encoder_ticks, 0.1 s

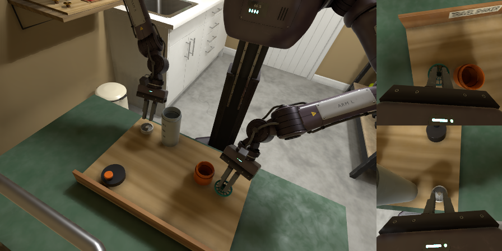R joints 18 88 -82 124 4 -37 -93, 331 -326 74, 50 0 -87, 1 -100 0, 18. L joints 58 32 -98 92 -28 -39 -81, 514 26 64, 49 -24 -84, -44 -90 0, 12. Torso joints 831. Base. Camera 879 -43 644, -70 -14 -70, -30 95 10
2256,3044,1120,3463,2096,1631,987,18,2708,2409,938,3097,1731,1603,1123,12,831,0,0,2048

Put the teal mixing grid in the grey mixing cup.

2255,3043,1119,3461,2097,1632,986,18,2764,2451,967,3165,1640,1629,1153,8,831,0,0,2048
